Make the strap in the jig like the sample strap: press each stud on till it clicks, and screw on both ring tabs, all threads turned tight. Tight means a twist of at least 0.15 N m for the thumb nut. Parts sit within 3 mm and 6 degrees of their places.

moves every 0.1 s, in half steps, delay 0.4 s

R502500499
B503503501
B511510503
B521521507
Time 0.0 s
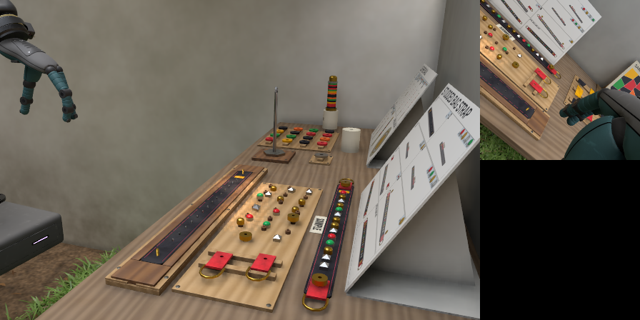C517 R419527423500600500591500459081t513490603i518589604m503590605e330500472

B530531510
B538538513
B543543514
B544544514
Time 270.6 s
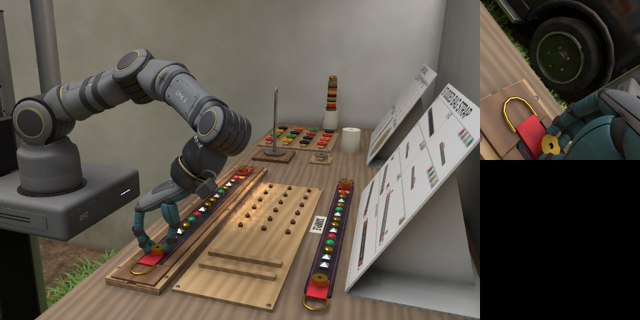C517 R464578408500600499403500523015t512525604i520554606m505552605e447518470

Rt502508498i499495499m500498499
R499498498500498500500t500501500i500499500m500499500
R499498498500482500500t500499500i500501500m500501500
R500496500500446500500t500499500i500501500m500501500
R500494500500410500500t500499500i500502500m500502500
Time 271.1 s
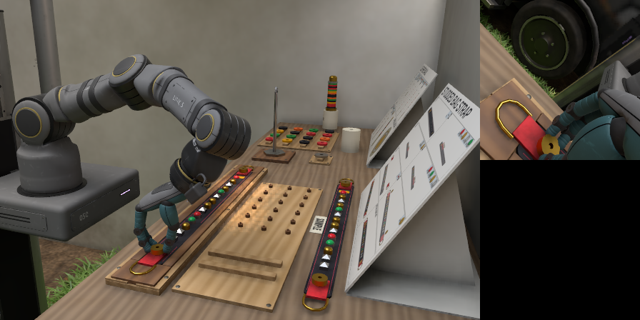C517 R464578408500600500405500532015t512525604i520554605m505552605e447520466

R500494500500388500500t500498500i499503500m500502500
R500496500500380500500t500496500i499504500m500504500
R500498500500380500500i500502500
R500498500500378500500
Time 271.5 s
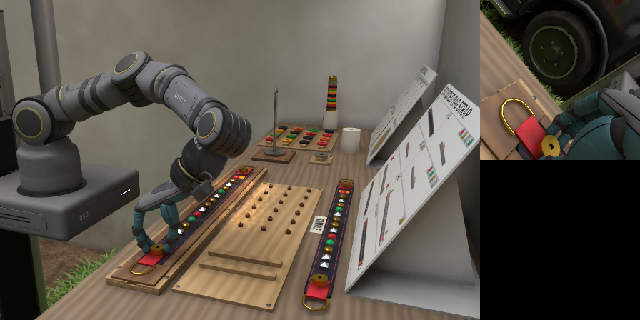C517 R464578407500600500401500515019t512523605i520556606m505554605e447519468

R498498501498378501500t501500500
R498500501498378501500
R501502502498380501500
R501504502500394500500
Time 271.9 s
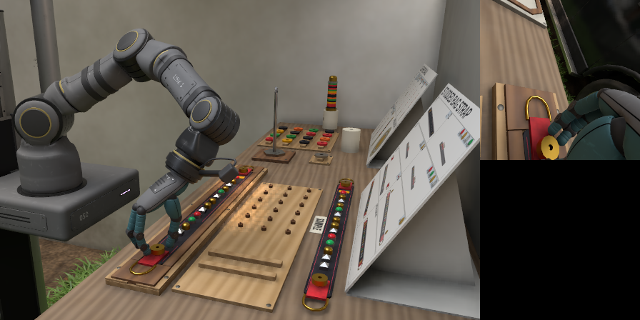C517 R464577407500600501414501449026t512520605i520559606m505558605e445508483

R501504502500430500500
hold
hold
hold
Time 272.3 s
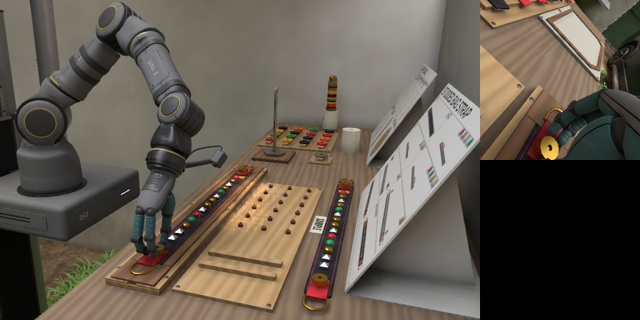C517 R464578407500600500468500405026t512520605i520559606m505558605e434495491

hold
R499500496t500506500i500494500m500495500
R499500496500502500500i500493500
R499500496t500506500i500493500m500495500
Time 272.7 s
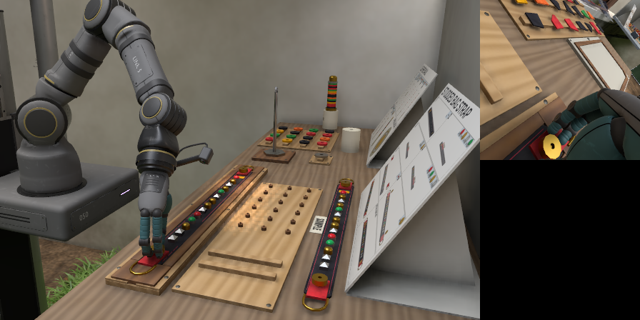C517 R464578408500600500490500401026t512520605i520559606m505558605e428490490

R499500498500504500500t500501500i500498500m501494500
R499500498500504500500t501507498i499495498m500497499
R499500498500512500500t502516495i498491497m500494497
R502500499500536500500t503523491i498488496m499491495
R502500499500566500500t502519494i498491497m500493497
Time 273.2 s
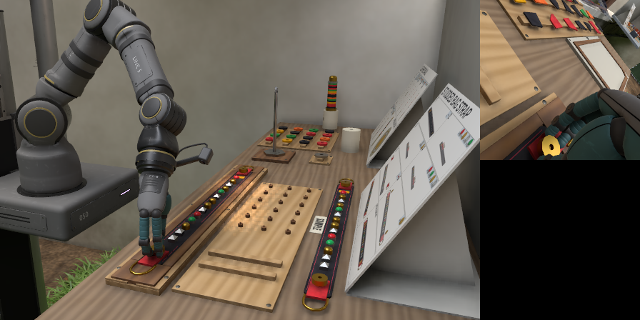C517 R464578407500600500489500401017t512524605i521554606m505554606e428490490

R501500497500588500500t502518494i498491497
R499500498500594500500t503520493i498490497m500492497
R500500500500580500500t504523491i498489496m499491495
R500500500500562500500t505525490i498488496m499490495
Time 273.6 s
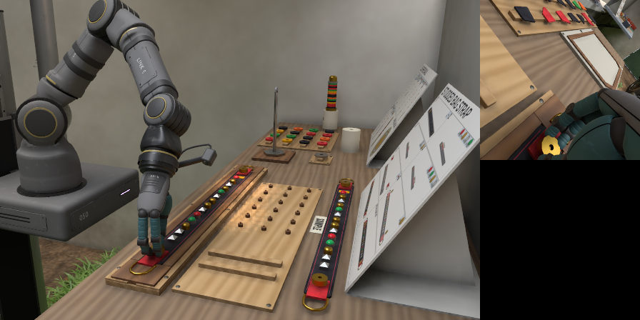C517 R464578407500600500477500403015t512525605i521553606m505552605e430492491

R499500498500550500500
R499500498500546500500t505521492i498489496m500491496
R499500498500544500500t505518494i498490497m500492497
R499500498500544500500t505521492i498489496m500491496
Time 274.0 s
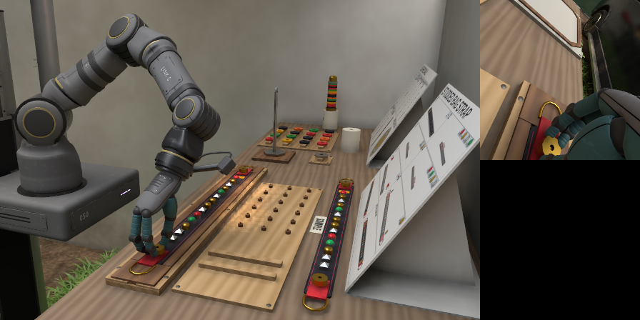C517 R464578407500600500433500426014t511525604i520552606m505553605e439501490

R499500498500542500500t506523491i498488496m500489495
R499500498500542500500t506524490
R499500498500542500500
R499500498500544500500t508524491
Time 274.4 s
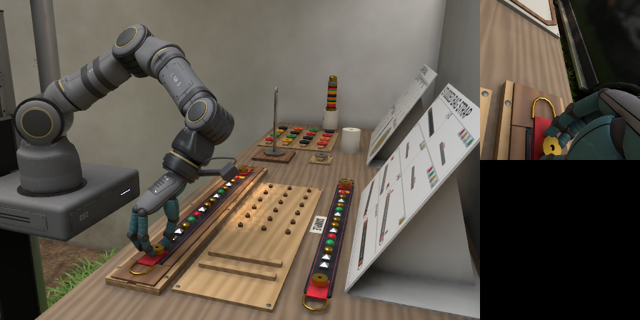C517 R464578407500600500415500447015t511525604i521552606m505553605e443506486

R499500498502544499500
R499500498502544499500
R501500497502544499500
R499500498500544500500t510524490i496488495
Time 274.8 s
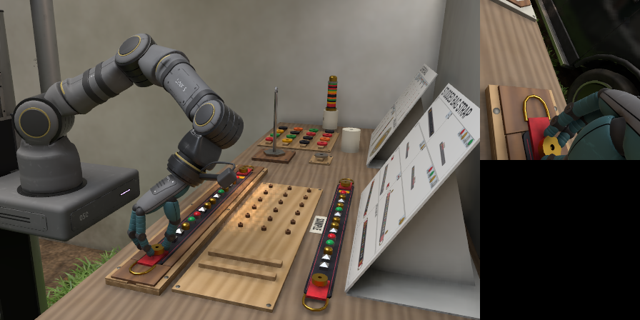C517 R464578407500600500405500469014t509526604i522552605m506553605e446511482

R499500498500544500500
R499500498500544500500
R501500496500544500500
R499498496500540500500
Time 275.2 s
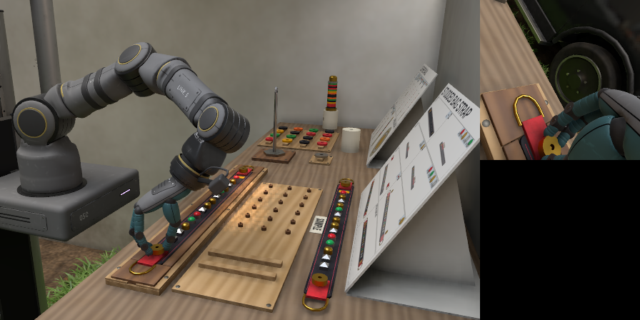C517 R464578407500600500400500495014t509526604i522552606m506553605e447515476

R499498496500528500500t512523490i497486495
R499498496500516500500
hold
Rt513523490
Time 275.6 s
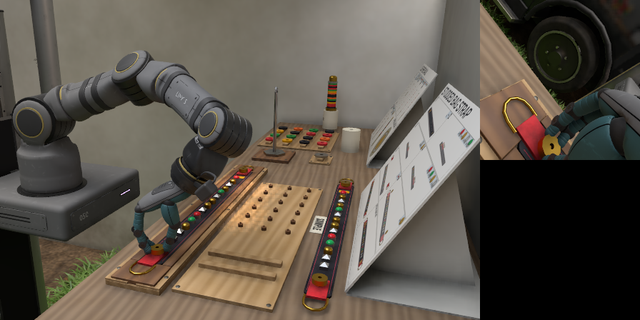C517 R464578407499600500402499520013t509527604i521553605m506553605e447519469

hold
R499498496499500498500t511518494i497489497m499491497
R499498496499494498500t504506499i499496499m500497499
R499498496499488498500t500499500i500501500m500501500
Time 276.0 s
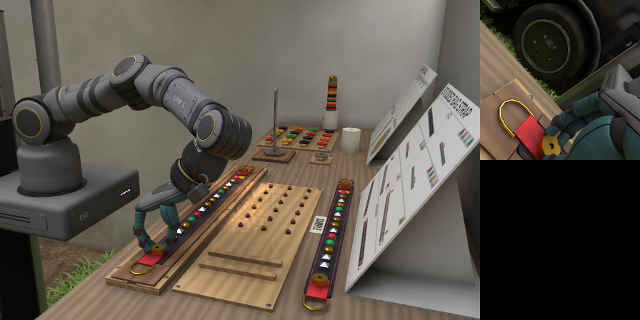C517 R464578407499600500404499529013t509527604i521553605m506553605e447520466

R499498496500482500500t500499500
R499494498500480500500t501499500i500502500m500502500
R499488498500476500500t501498500i500502500m500502500
R499480498500474500500t502495500i500506500m500505500
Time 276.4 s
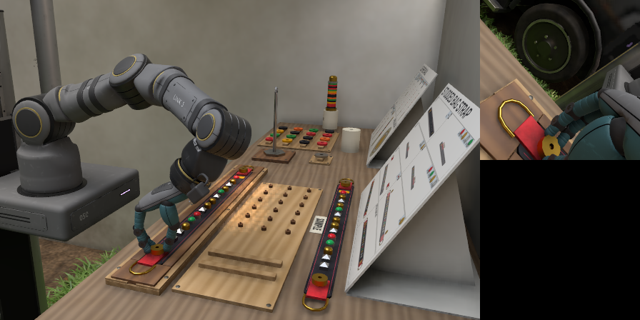C517 R464578407500600500404500528015t508525604i521553606m506553605e447520466

R499472498500472500500t503491500i499508499m500510499
R500468500500476500500t503493501m500507500
R500474500500484500500t503496500i499504500m500503500
R500486500500492500500
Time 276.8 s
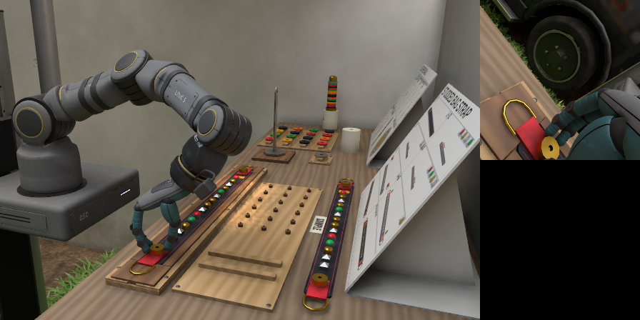C517 R464577407500600500401500516020t508523604i521556606m506556605e447518469

R500496500
hold
hold
R500492500500490500500t500494500i500505500m499506500
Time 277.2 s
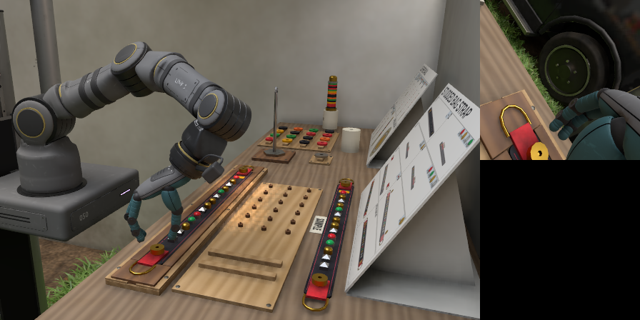C517 R464572407500600500400500503035t512516604i520563605m506564605e446515472

R500484500500478500500t500489500i500511500m499511500
R499472498500456500500t500488500i500511500m500511500
R499464498500436500500m500507500
R497462497500416500500e471442568
R494464496500404500500
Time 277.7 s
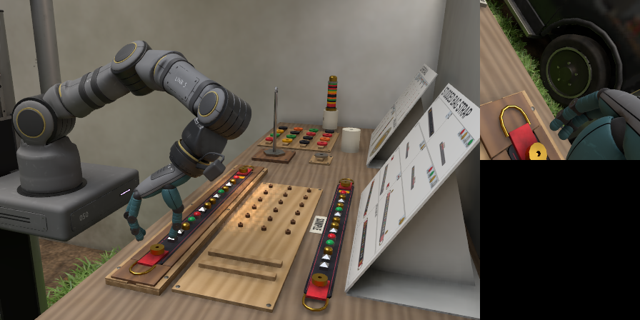C517 R464572407500600500400500500041t512513604i520566606m505566605e446514473

R489470493500398500500
R488474491500396500500
R488478489500396500500
R488480489498396501500
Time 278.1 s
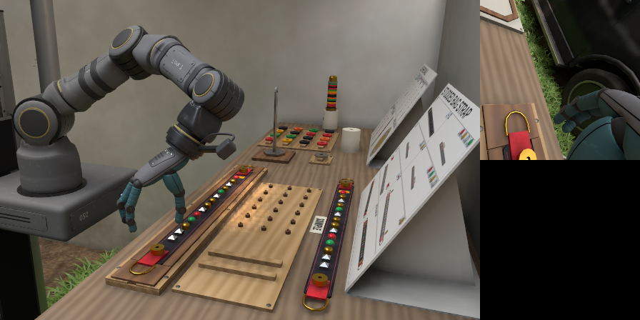C517 R464566407500600500408500462060t512503604i520575606m505575605e443507481

R488480489498396501500
R488480491500396500500
R488478489500396500500
R488480489501398497500
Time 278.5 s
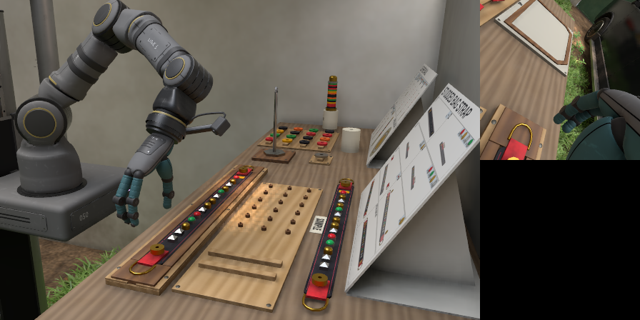C517 R462562405500600501446501416060t512503604i520575606m505575605e433494490

R488480489501402497500
R490480491499408498500
R490480491500414500500
R490480491498418501500
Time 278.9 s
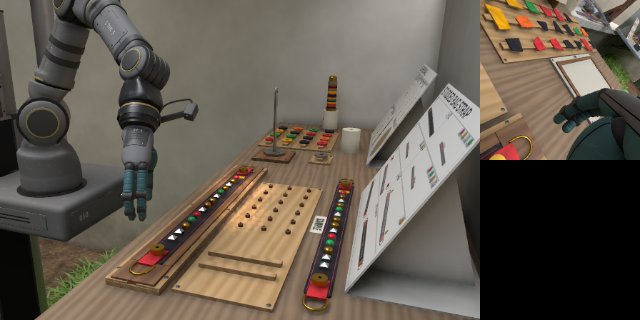C517 R460558404499600500505501400060t512503604i520575606m505575605e414482488

R492484490499432498500
R495486493499448498500
R499492496499468498500
hold
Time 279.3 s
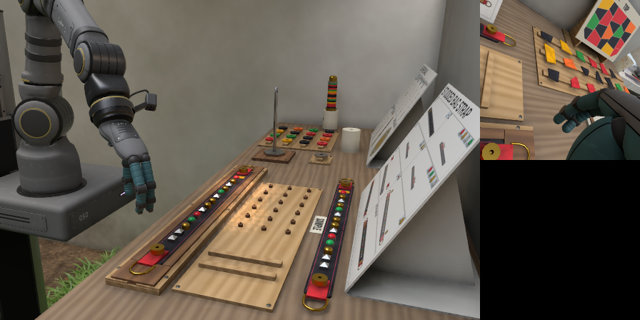C517 R458555403499600501556501417060t512503604i520575606m505575605e399478481

hold
hold
hold
hold
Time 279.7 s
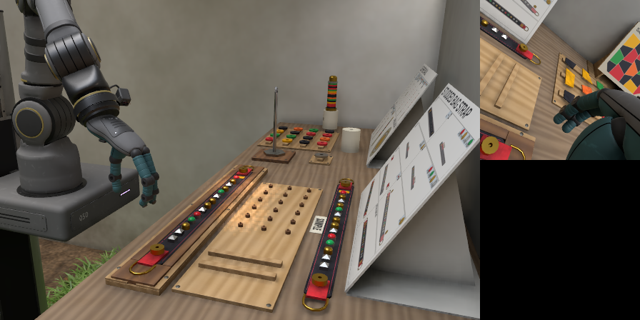C517 R457553402500600500577500436060t512503604i520575606m505575605e398479479

hold
hold
R500502500
hold
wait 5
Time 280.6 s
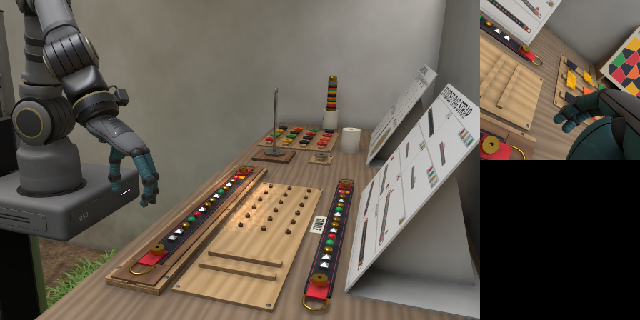C517 R457553402500600500578500437060t512503604i520575606m505575605e398479479

hold
hold
hold
hold
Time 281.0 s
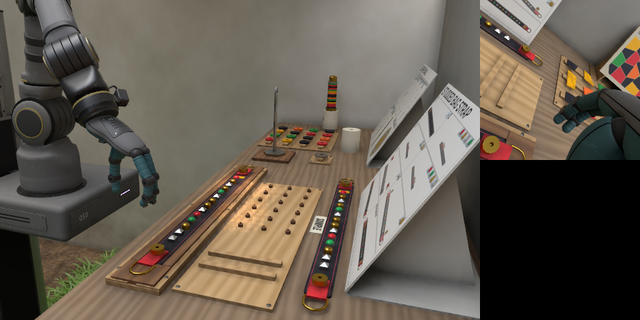C517 R457553402500600500578500437060t512503604i520575606m505575605e398479479

hold
hold
hold
hold
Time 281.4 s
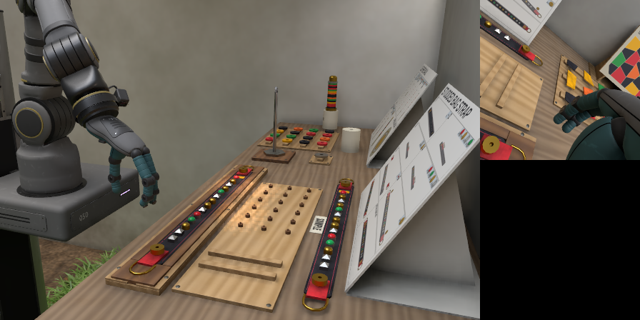C517 R457553402500600500578500437060t512503604i520575606m505575605e398479479

done
